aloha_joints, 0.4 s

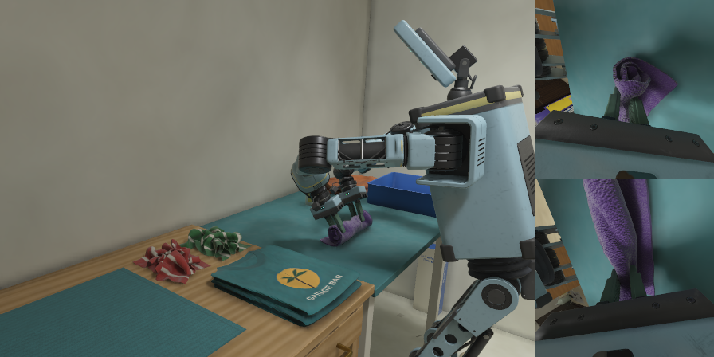R joints 102 20 -112 82 -60 71 -35, 406 -62 846, -49 19 -85, 87 -1 -50, 17. L joints 104 26 -115 87 121 -69 -38, 401 102 847, -49 -20 -85, 87 1 -50, 15. Torso joints 465. Base. Camera -267 1374 1381, 60 -76 -24, -78 -62 2
[1.823, 0.447, -2.014, 1.515, 2.114, -1.212, -0.659, 0.14, 1.785, 0.348, -1.960, 1.439, -1.042, 1.237, -0.612, 0.15, 0.465, 0.000, 0.000, 0.000]

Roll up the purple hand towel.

[1.727, 0.314, -1.989, 1.148, 2.322, -1.504, -0.830, 0.08, 1.680, 0.208, -1.914, 1.030, -0.854, 1.547, -0.798, 0.09, 0.465, 0.000, 0.000, 0.000]
